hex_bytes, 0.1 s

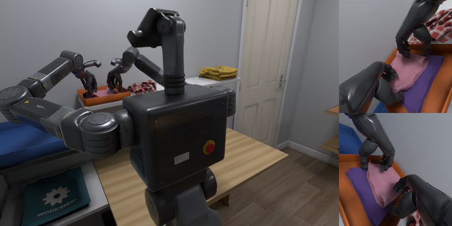R -314 230 1040, -12 99 7, -85 -14 50, 44, tips 14 17 124, 21 76 126, 4 76 125, -13 77 122, -28 78 110. L -418 230 977, -1 99 14, 5 14 -99, 44, tips 15 -17 124, 21 -76 125, 4 -76 125, -13 -76 121, -28 -78 110. Base. Camera 1493, -2 35 94, 100 5 0

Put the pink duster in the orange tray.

8067FD7E78008008008BD80080080080080080080080080080080080080080080081282A7FB8008008008AE800800800800800800800800800800800800800800800800800800
